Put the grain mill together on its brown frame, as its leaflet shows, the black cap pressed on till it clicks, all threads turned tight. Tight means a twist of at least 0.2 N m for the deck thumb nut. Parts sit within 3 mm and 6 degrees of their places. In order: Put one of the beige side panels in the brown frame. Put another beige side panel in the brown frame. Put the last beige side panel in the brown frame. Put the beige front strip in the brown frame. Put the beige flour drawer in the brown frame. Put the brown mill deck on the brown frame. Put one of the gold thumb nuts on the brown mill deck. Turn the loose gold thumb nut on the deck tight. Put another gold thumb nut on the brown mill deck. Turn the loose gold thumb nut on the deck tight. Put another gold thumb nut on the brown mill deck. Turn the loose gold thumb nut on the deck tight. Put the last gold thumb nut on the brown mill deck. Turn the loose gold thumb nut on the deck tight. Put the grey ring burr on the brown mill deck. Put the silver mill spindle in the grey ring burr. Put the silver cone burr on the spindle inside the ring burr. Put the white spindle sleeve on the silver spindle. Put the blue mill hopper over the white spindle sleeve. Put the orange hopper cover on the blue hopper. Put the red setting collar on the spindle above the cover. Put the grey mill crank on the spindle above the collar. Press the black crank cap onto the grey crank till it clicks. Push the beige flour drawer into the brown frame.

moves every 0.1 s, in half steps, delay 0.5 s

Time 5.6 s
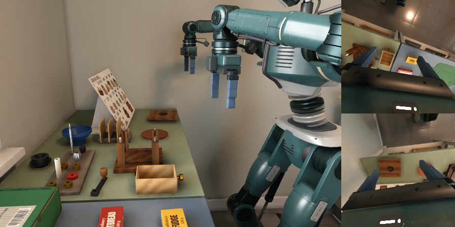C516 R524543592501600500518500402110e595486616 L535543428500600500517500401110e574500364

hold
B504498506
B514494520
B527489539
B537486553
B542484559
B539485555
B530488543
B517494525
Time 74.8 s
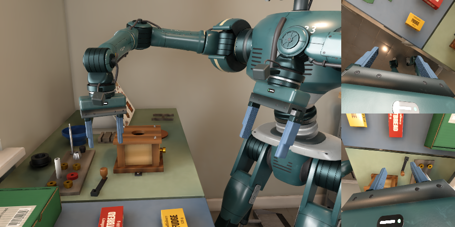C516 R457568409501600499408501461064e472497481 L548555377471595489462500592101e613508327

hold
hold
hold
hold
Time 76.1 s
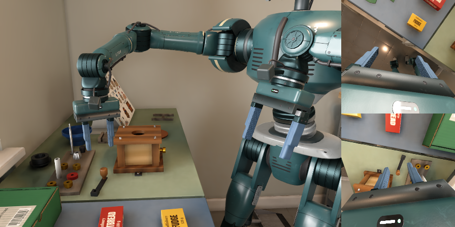C516 R448574421501600499413501451039e471501491 L548555378471595488462500593101e613508328

R442558566500478500500e502526499
R460552544500486503500e498522491
R481540521500494503500e501518494
R495524506
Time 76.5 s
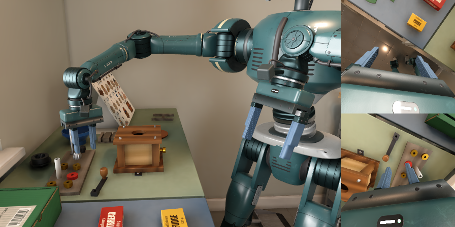C516 R431585440501600499424500435038e472507498 L548555378471595488462500593101e613508328

hold
R499500498500500500500
hold
hold
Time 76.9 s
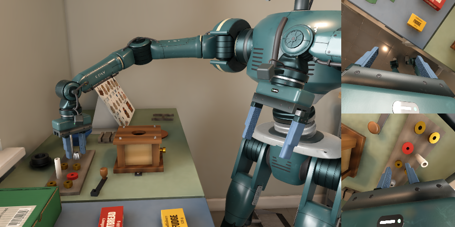C516 R420596452500600499433500426038e472512498 L548555378471595488462500593101e613508328

R500520500
R502540499500498500500
R502544499
R500534500
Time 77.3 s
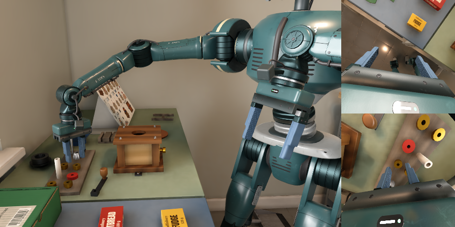C516 R420598452500600499433499426038e472513497 L548555378471595488462500592101e613508328

R500518500
hold
hold
R500500500
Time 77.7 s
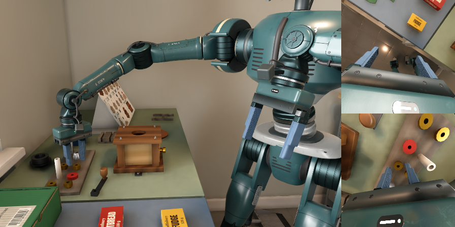C516 R420603452500600499434500425038e472516495 L548555378471595488462500592101e613508328

R500500500500500500477
hold
R500500500
hold
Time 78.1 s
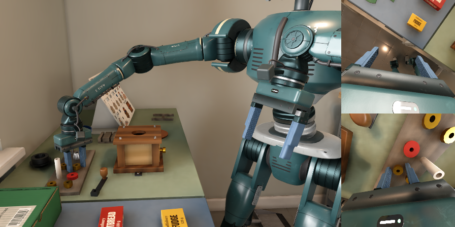C516 R420606452500600499434499425038e472518494 L548555378471595488462500593101e613508328

R500498500
R500486500
R501470502
R510444507500494500490
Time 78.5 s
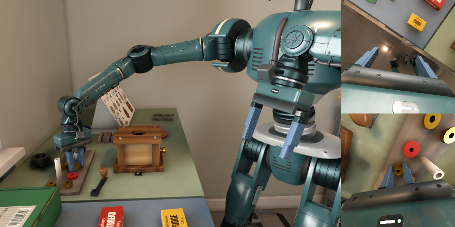C516 R420606452500600499434499425023e472518494 L548555378471595488462500593101e613508328

R523422515500486500500
R543410525500474500500
R563410535502464499500
R579420543502454499500
